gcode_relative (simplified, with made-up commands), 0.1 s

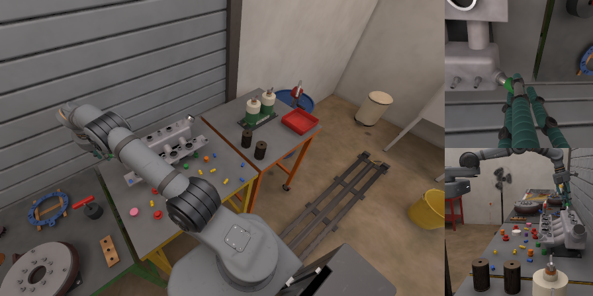R 774 204 1014, 28 1 -96, -68 71 -19, 29. Base. Camera 2 121 1717, 52 -40 -76, -61 -79 0

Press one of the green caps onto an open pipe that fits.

G91 G1 X0.4 Y-2.2 Z-1.9 A0.4 B-0.3 C-0.5 S2.0
